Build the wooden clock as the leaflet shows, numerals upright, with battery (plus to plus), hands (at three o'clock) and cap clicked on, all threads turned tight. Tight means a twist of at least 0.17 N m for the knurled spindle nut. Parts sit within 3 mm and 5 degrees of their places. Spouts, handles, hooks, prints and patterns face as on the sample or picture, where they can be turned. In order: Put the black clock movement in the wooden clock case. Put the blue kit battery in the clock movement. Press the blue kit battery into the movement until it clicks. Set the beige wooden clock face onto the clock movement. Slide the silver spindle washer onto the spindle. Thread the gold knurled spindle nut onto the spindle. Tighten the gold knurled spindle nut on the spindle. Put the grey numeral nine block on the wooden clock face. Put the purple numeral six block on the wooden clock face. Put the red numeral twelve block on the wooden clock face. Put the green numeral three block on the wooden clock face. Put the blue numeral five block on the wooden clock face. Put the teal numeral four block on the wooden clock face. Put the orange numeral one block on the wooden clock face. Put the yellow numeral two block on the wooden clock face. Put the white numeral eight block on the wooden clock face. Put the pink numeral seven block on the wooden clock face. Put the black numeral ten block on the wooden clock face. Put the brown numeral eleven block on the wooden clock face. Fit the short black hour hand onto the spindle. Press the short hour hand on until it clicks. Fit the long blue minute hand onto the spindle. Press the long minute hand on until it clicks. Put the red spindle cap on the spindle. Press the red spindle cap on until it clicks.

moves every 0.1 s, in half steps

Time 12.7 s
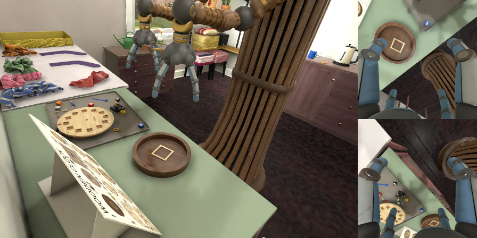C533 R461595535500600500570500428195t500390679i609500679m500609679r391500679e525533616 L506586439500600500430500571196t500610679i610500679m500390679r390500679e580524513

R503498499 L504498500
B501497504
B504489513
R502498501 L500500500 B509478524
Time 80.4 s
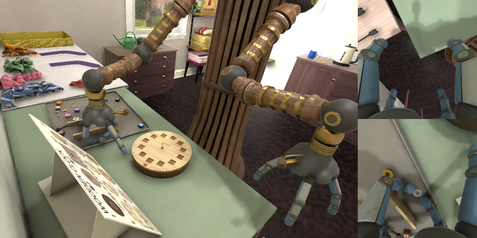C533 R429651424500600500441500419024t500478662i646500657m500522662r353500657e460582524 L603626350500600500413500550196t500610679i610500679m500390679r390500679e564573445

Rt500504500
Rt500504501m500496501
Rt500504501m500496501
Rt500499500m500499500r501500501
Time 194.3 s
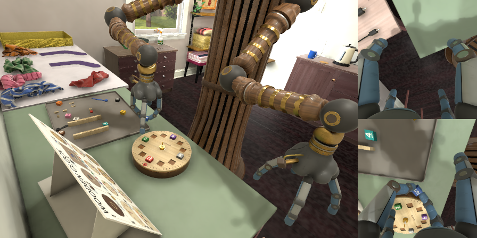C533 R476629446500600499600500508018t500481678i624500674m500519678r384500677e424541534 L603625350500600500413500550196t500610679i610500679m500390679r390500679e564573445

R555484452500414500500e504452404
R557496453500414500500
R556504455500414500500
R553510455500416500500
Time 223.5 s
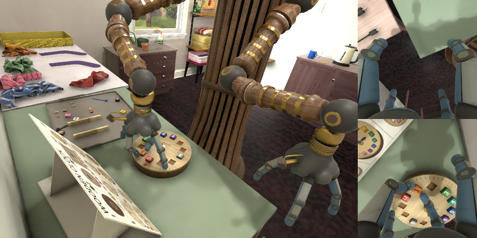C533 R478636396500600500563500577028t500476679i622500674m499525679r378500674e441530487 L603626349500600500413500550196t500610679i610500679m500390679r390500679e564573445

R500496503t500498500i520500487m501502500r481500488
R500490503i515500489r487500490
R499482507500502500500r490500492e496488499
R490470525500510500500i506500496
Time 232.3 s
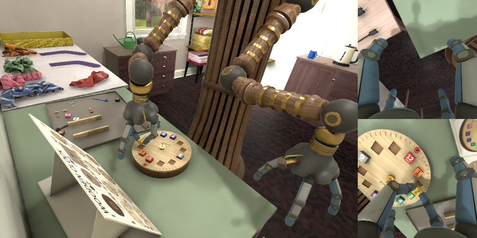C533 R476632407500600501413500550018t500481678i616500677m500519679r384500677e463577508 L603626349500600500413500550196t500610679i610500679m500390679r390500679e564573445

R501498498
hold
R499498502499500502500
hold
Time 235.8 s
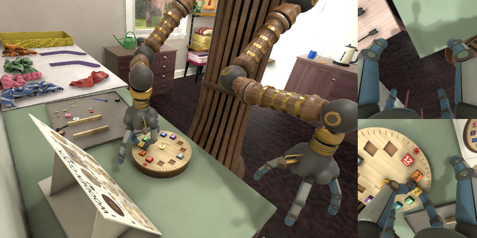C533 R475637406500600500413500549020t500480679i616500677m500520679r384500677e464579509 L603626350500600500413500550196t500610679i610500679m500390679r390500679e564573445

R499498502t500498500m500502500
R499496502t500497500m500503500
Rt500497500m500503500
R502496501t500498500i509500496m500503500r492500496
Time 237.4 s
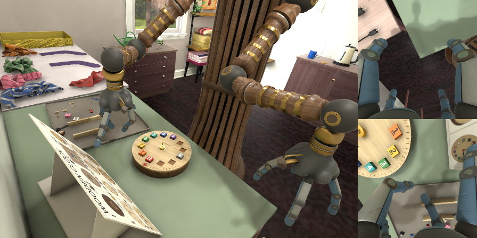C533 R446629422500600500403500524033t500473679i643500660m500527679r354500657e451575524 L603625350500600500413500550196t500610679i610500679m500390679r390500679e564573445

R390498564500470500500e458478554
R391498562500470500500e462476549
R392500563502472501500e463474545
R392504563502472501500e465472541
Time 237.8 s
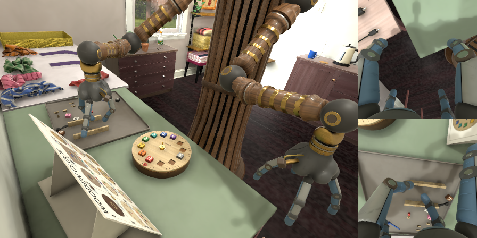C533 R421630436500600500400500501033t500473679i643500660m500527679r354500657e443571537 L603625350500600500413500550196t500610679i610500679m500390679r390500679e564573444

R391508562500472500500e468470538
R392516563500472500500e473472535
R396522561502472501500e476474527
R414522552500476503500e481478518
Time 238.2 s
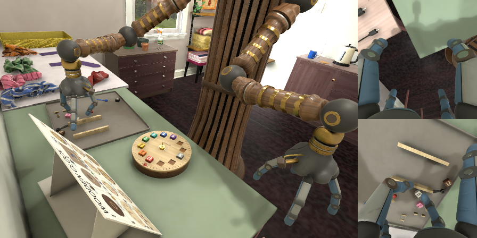C533 R397634450501600500402501479033t500473679i643500660m500527679r354500657e437565546 L603625350500600500413500550196t500610679i610500679m500390679r390500679e564573444

R434518540499482502500e485482509
R460512525499490502500e492490501
R483504512500496503500e494492495
Re496496492
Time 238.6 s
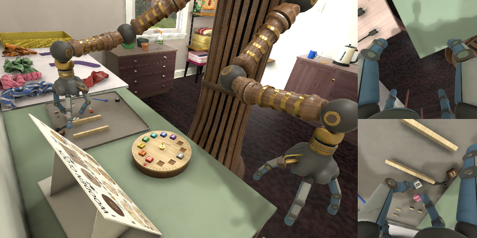C533 R389637455500600500404500472033t500473679i643500660m500527679r354500657e434562549 L603625350500600500413500550196t500610679i610500679m500390679r390500679e564573444

R502496501
R503498500500500500500
hold
hold
hold
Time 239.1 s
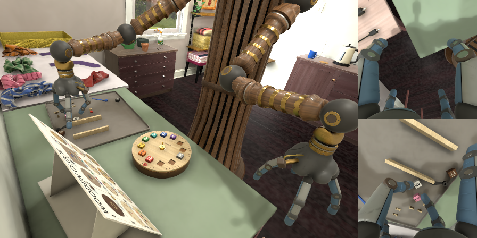C533 R389637455500600500404500472033t500473679i643500660m500527679r354500657e434562549 L603625350500600500413500550196t500610679i610500679m500390679r390500679e564573444

hold
R504496501
R506496499
hold
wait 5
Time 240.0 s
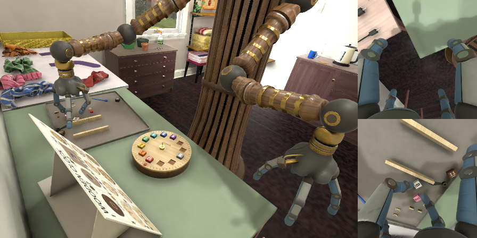C533 R389637454500600500404500472033t500473679i643500660m500527679r354500657e434562549 L603625350500600500413500550196t500610679i610500679m500390679r390500679e564573444

R503502502500514500500
R504508505500528500500
R504518505500526500500
R502524504499518502500
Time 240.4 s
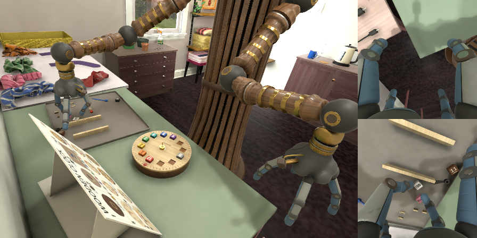C533 R389639455500600500401500487033t500473679i643500660m500527679r354500657e436565548 L603625350500600500413500550196t500610679i610500679m500390679r390500679e564573444

R503526502499510502500
R502522501
R502516501502500501500
R503510500
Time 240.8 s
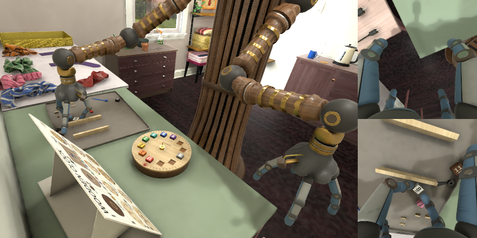C533 R389645455500600500400500491033t500473679i643500660m500527679r354500657e438567547 L603625350500600500413500550196t500610679i610500679m500390679r390500679e564573444

hold
hold
hold
R503498502t500505500i503500498m500495500
hold
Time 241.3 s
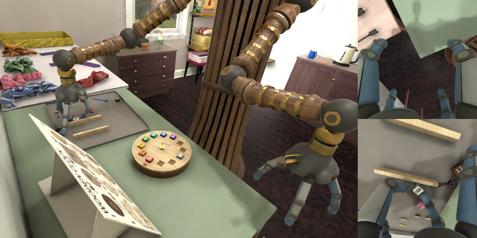C533 R389645455500600500400500491032t500474679i644500660m500526679r354500657e438567547 L603625350500600500413500550196t500610679i610500679m500390679r390500679e564573444

Rt500505500m500495500
Rt500505500m500495500
Rt500505500m500495500
Rt500505500m500495500
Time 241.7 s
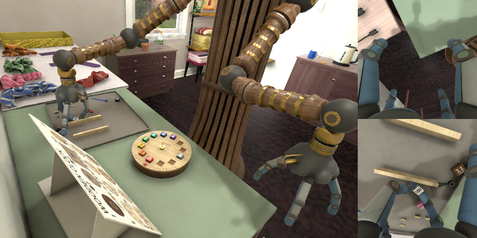C533 R389645455500600500400500491020t500481679i646500658m500521680r354500657e438567547 L603625350500600500413500550196t500610679i610500679m500390679r390500679e564573444

Rt500502499m500496498
Rt500504497i496500504m500492495r504500503
Rt500507495i492500506m500487492r507500506
Rt500508495m500488493r508500506
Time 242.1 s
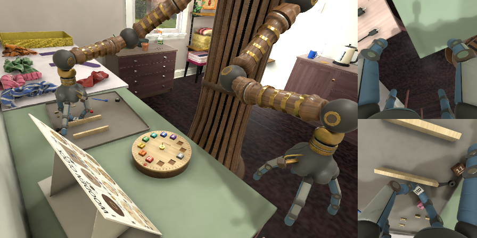C533 R389645455500600500400500491018t500481679i643500660m500519679r357500660e438567547 L603625350500600500413500550196t500610679i610500679m500390679r390500679e564573444

Rt500509495i492500506r508500506
Ri492500506r508500506
Rt500508496i492500505r508500505
Ri492500505r508500505
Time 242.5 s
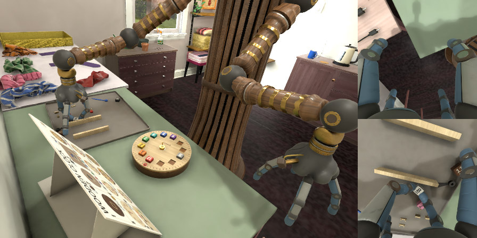C533 R389645455500600500400500491018t500481678i632500668m500519678r367500668e438567547 L603625350500600500413500550196t500610679i610500679m500390679r390500679e564573444

Ri492500505r508500505
R502494501i492500505r508500505
R502488501i491500505r509500505
R504474501i491500504r509500504e490488497
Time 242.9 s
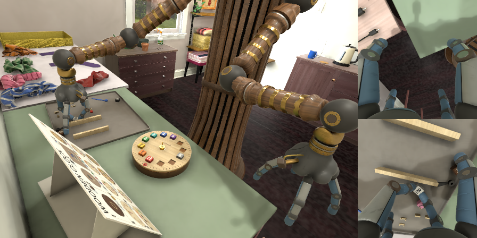C533 R389644455500600500400500491018t500481678i623500674m500519678r377500674e438567547 L603625350500600500413500550196t500610679i610500679m500390679r390500679e564573444

R506454499e486482502
R518440494500502500500i496500502r504500502e490486500
R538436487500506500500e495494496
R568448477500510500500e505506491
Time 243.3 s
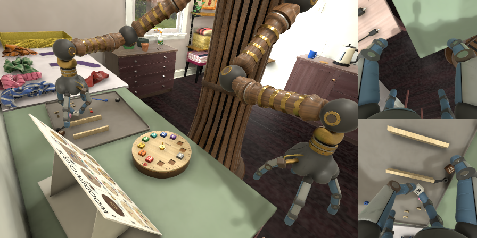C533 R393633454499600500400499493018t500481678i616500677m500519678r383500676e436565549 L603625350500600500413500550196t500610679i610500679m500390679r390500679e564573444

R600466466501512498500e516520482
R619484458501516498500e527530472
R627494454501518498500e534534466
R630498454501516498500e535532461
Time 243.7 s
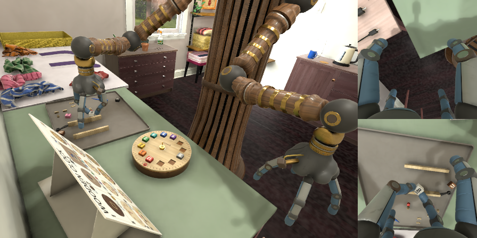C533 R417628445500600500400500505018t500481678i616500677m500519678r384500677e442571545 L603625350500600500413500550196t500610679i610500679m500390679r390500679e564573444

R630500454500516500500e536532457
R630500454500516500500e538530454
R630498454501516498500e539526450
R627498454500518500500e540522445
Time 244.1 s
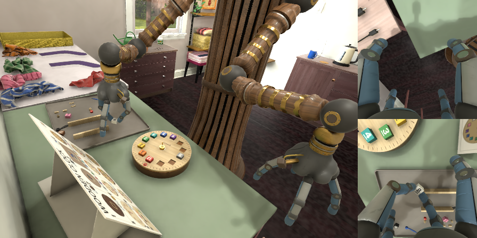C533 R446628434500600500402500518018t500481678i616500677m500519678r384500677e451578536 L603625350500600500413500550196t500610679i610500679m500390679r390500679e564573445

R628500456500518500500e541522444
R628498456498516499500e541518441
R630498454498516499500e544514438
R627500454500516500500e546510434
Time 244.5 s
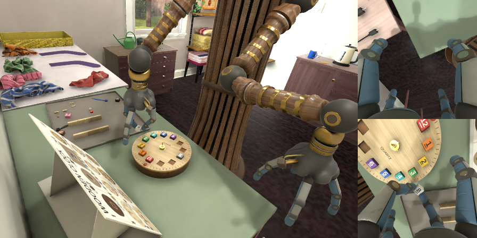C533 R474628423500600500405500532018t500481678i616500677m500519678r384500677e461583524 L603625350500600500413500550196t500610679i610500679m500390679r390500679e564573445

R627502454500516500500e547506433
R626506456498516499500e549504434
R627508457498516499500e550502435
R616508461498516499500e548498438
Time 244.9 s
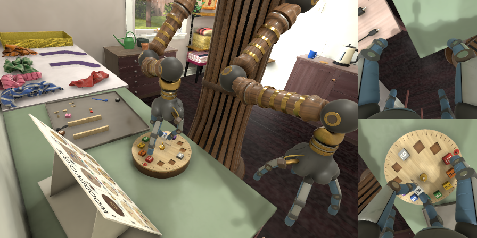C533 R503630413500600501410499544018t500481678i616500677m500519678r384500677e472584509 L603626349500600500413500550196t500610679i610500679m500390679r390500679e564573445

R597508467498514499500e542496449
R570506476498508499500e531496463
R538502487497504500500e516496479
R514500495
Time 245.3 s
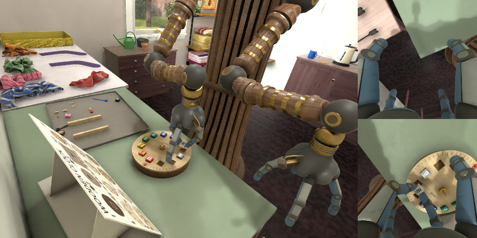C533 R519631407499600501414499550018t500481678i616500677m500519678r384500677e479583500 L603626349500600500413500550196t500610679i610500679m500390679r390500679e564573445

hold
hold
R500498503498500499500
hold
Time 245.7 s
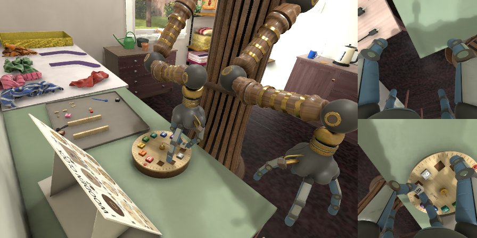C533 R519631407500600500414500551018t500481678i616500677m500519678r384500677e479583500 L603626349500600500413500550196t500610679i610500679m500390679r390500679e564573445

hold
hold
Rt500509496m500490495r501500500
hold
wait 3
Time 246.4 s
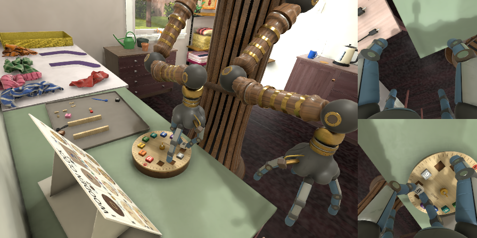C533 R519631407500600500414500551018t500482679i616500677m500519679r385500677e479583500 L603626349500600500413500550196t500610679i610500679m500390679r390500679e564573445

R496500505
hold
hold
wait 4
R500502503500498500500
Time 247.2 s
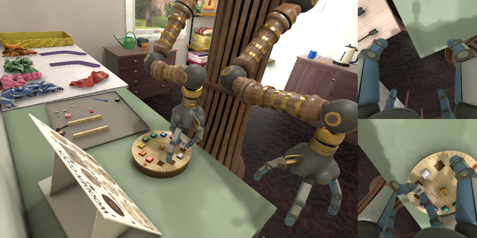C533 R519632407500600500414500551018t500482679i616500677m500519679r385500677e479583501 L603626349500600500413500550196t500610679i610500679m500390679r390500679e564573445

R500506503500496500500
R502510501500496500500
R502514501
R500514503
